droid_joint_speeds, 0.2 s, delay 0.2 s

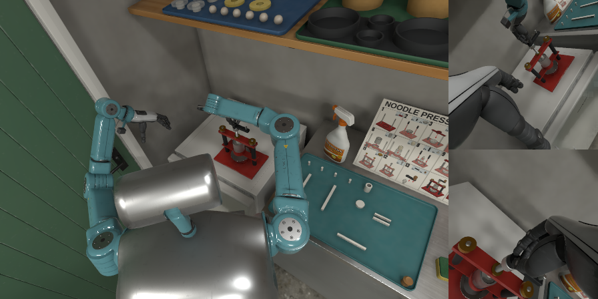R joints 108 15 -97 72 64 -94 96, 617 -129 204, 3 -1 -100, 76 -65 2, 4, tips 15 36 124, 23 55 124, 6 55 124. L joints 79 30 -31 81 77 -101 -21, 550 198 272, 0 0 -100, -50 86 0, 96, tips 15 12 123, 21 -106 124, 4 -106 125. Torso joints 342. Base. Camera -199 -162 986, 65 8 -76, -5 -99 -15

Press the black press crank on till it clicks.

[0.07, -0.01, 0.05, -0.02, 0.04, -0.07, -0.05, 0.92, 0.000, 0.000, 0.000, 0.006, 0.005, 0.002, 0.005, 0.002, 0.002, -0.01, 0.01, 0.01, 0.02, 0.00, 0.00, 0.01, 0.00, 0.000, 0.000, 0.000, 0.000, 0.000, 0.000, 0.000, 0.000, 0.000, 0.001, 0.000, 0.000, 0.00]
